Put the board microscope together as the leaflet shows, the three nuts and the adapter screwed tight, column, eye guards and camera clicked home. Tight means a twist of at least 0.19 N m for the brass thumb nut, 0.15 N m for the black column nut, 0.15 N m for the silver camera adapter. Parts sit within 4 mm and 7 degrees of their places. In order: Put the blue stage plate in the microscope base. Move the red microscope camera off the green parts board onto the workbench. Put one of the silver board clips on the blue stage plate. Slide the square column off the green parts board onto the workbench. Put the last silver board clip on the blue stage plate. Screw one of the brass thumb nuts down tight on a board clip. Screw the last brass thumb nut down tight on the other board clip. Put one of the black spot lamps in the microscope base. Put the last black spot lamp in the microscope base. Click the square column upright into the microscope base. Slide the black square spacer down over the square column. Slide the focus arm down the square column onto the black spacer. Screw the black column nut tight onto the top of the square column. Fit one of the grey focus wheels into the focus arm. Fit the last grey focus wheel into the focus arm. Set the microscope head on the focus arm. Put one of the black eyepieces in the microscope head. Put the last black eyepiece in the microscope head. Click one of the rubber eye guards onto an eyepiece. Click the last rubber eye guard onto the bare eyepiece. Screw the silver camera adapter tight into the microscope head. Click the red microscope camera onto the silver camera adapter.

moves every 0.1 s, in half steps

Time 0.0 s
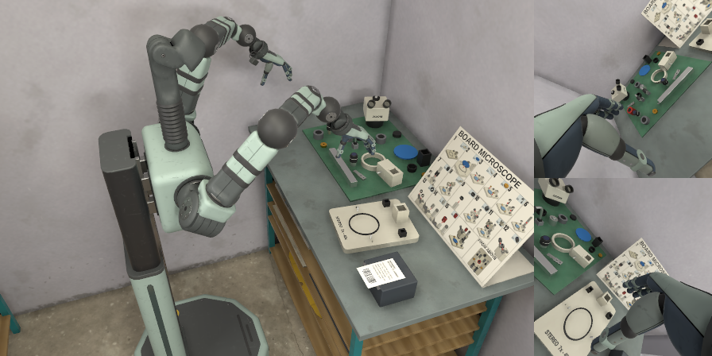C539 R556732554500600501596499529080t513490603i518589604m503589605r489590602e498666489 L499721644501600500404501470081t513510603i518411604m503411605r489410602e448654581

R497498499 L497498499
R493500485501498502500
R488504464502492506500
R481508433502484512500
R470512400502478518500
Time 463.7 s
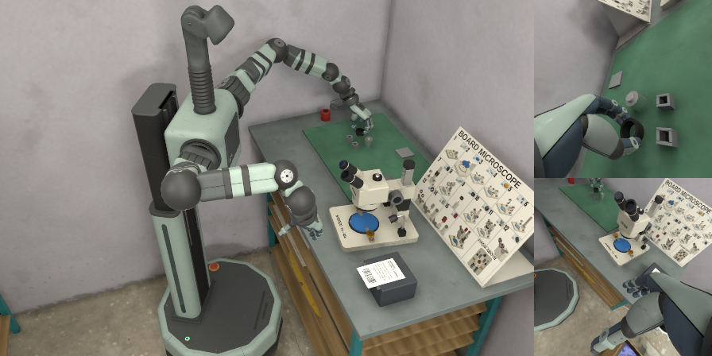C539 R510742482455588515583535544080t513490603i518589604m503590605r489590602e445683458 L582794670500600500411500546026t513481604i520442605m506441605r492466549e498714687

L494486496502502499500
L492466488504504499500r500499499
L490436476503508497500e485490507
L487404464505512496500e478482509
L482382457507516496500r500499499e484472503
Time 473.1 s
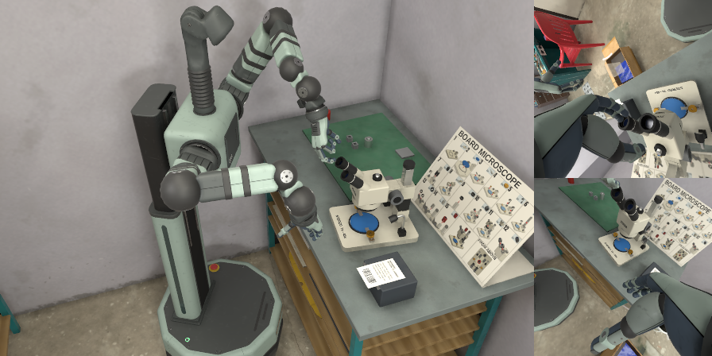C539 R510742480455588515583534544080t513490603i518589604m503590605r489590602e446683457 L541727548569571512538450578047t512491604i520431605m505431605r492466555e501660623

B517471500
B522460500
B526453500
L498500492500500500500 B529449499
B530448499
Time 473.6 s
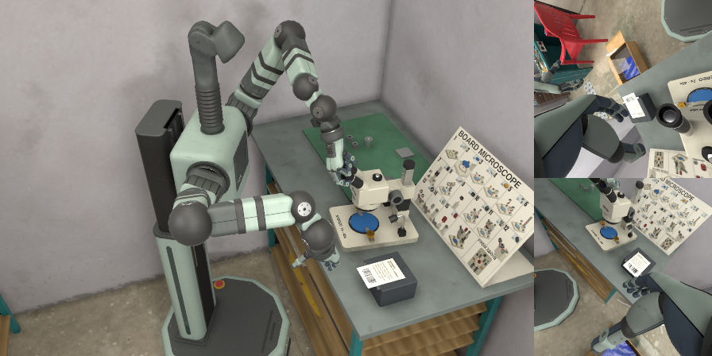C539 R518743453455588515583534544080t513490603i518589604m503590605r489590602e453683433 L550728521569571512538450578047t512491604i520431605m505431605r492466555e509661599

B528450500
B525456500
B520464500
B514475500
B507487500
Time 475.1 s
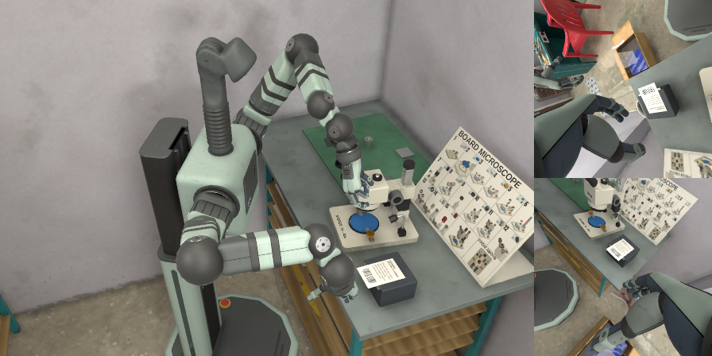C539 R525742431455588515583534544080t513490603i518589604m503590605r489590602e461683408 L558727502568572515533452581045t512490604i520432605m505431605r492466555e517661576

L540500567484454509500t501490499i500504500m500504500r500500499
L554498590479438513500t500499500i500501500m500500501r500500501
L558496609476430512500i500499500m500501500r500500501
L557496618475426512500e506524578
L555496621474426510500i500499500e504528577
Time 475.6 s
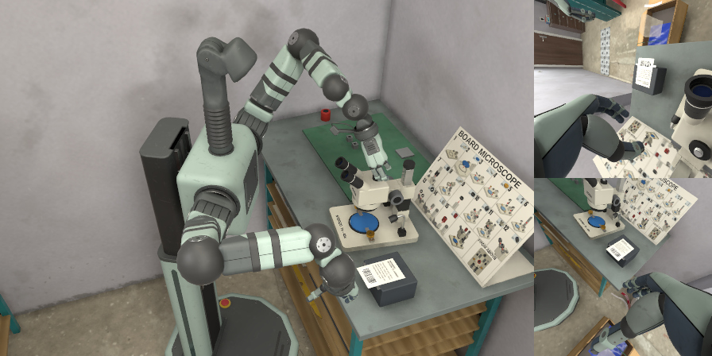C539 R525742431455588515583534544080t513490603i518589604m503590605r489590602e461683408 L572727529543584532483473595042t512488604i520433605m505433605r492466556e519665594

L554498621476426510500t500501500e497528568
L550498623478428509500r500500499e490526562
L546496624477428507500e489526558
L540496626479428507500e488526554
L537496629480430504500
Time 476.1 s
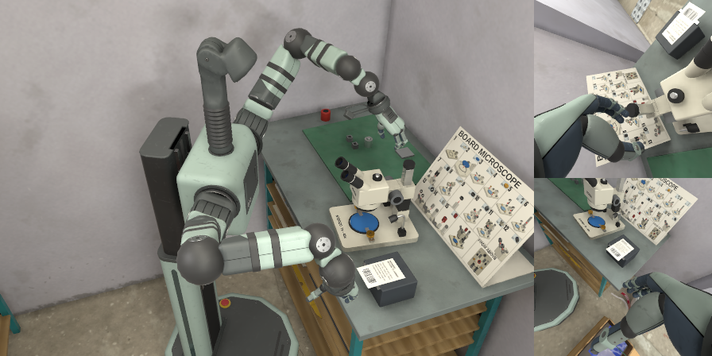C539 R525743431455588515583534544080t513490603i518589604m503590605r489590602e461683408 L583727559515593533431486571042t512488604i520433605m505433605r492466555e516672612

L533496630480432502500
L527498630482434502500
L521498632485434500500
L517498631487434498500
L512500630486436496500e491526530
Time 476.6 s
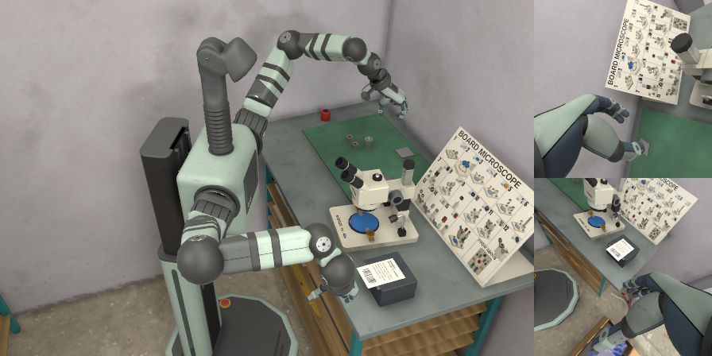C539 R525742432455588515583534544080t513490603i518589604m503590605r489590602e461683408 L590727598496598517401494512042t512488604i520433605m505433605r492466555e511679623

L510506629487438498500e496528527
L506522624489442497500
L505540614492446496500
L500560599494454496500
L495574583496462495500
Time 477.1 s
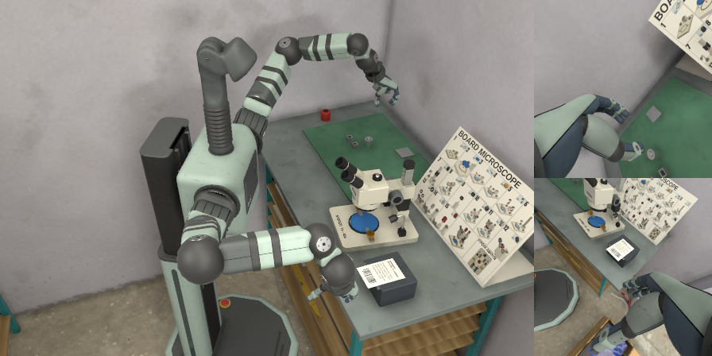C539 R525743432455588515583534544080t513490603i518589604m503590605r489590602e461683408 L592739629493600505407495463042t512488604i520433605m505433605r492466555e509688631

L493584569498468494500
L492588561501472496500
L490592556501476496500
L490592556499476496500
L490592556498476494500
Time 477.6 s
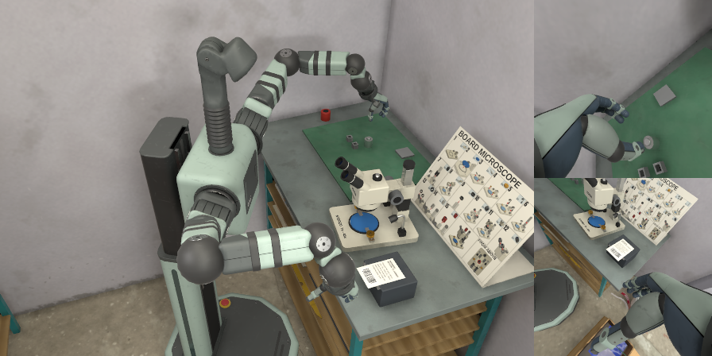C539 R525742432455588515583534544080t513490603i518589604m503590605r489590602e461683408 L590763645496600502420498441042t512488604i520433605m505433605r492466555e508701638

L490590556500476494500
L491586551499476496500
L492578547499478496500
L493560536499484496500
L495538523501490497500
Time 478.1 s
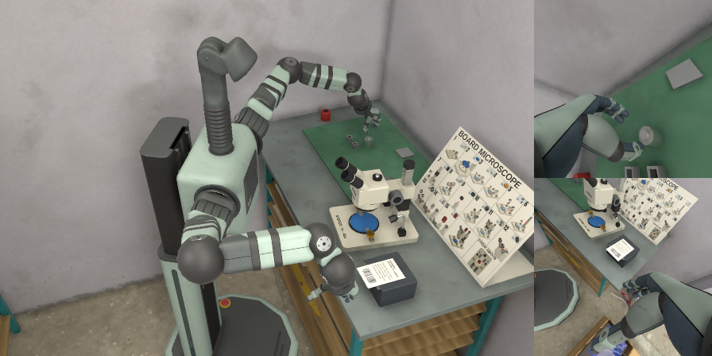C539 R525742432455588515583535544080t513490603i518589604m503590605r489590602e461683408 L589784658499600500432499427042t512488604i520433605m505433605r492466555e509710640

L497516509501496497500
hold
L496498499
L496498499500500500500
hold
hold
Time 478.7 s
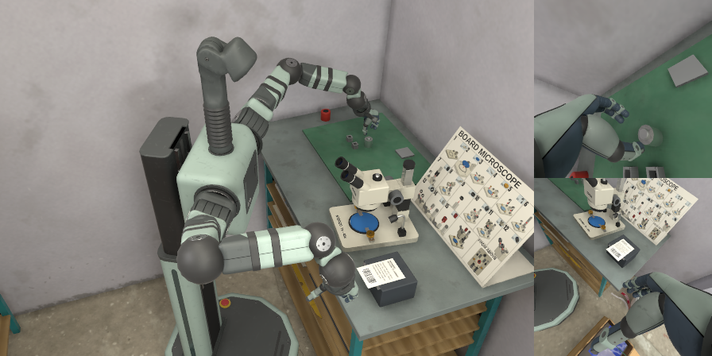C539 R525742432455588515583535544080t513490603i518589604m503590605r489590602e461683408 L589786658500600501433500426042t512488604i520433605m505433605r492466555e509711640

L499496496
hold
hold
hold
L497512497
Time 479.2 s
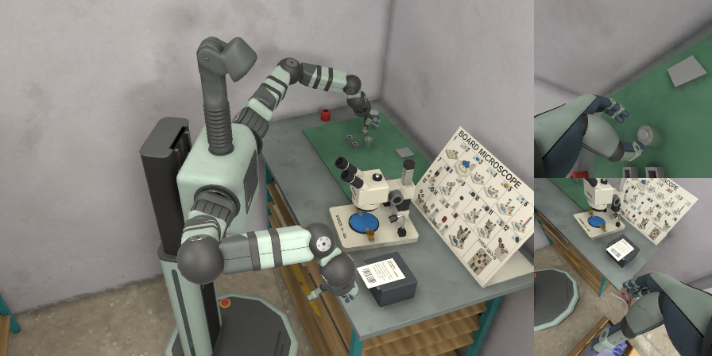C539 R525742432455588515583535544080t513490603i518589604m503590605r489590602e461683408 L589786658500600501433500426042t512488604i520433605m505433605r492466555e509710640

L497528497
L495540497
L495544497
L495538497
L497526497
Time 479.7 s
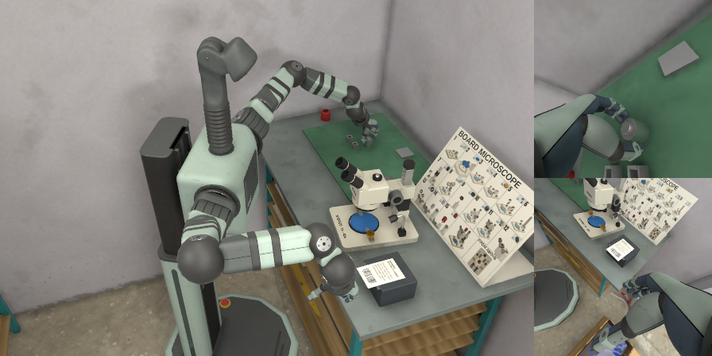C539 R525742432455588515583535544080t513490603i518589604m503590605r489590602e461683408 L588796657500600501433500426042t512488604i520433605m505433605r492466555e512712639

L497512499
L497502499497502499500
hold
L498498501500500500500
hold
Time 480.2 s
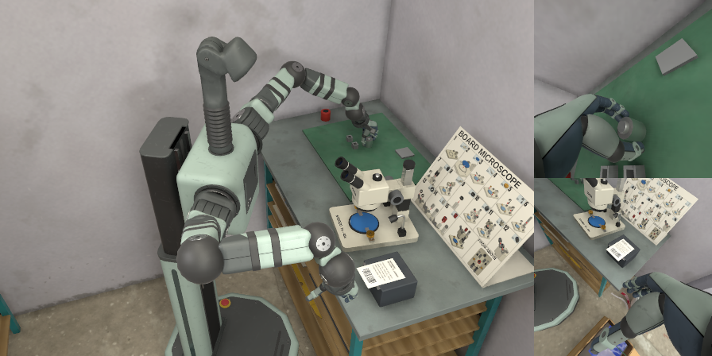C539 R525742432455588515583535544080t513490603i518589604m503590605r489590602e461683408 L588798657500600500432500426042t512488604i520433605m505433605r492466555e512713638

hold
Lt500498500i500501500m500501500
Lt500495500i500505500m500504500
hold
Lt500496500i500505500m500504500
Lt500496500i500505500m500504500
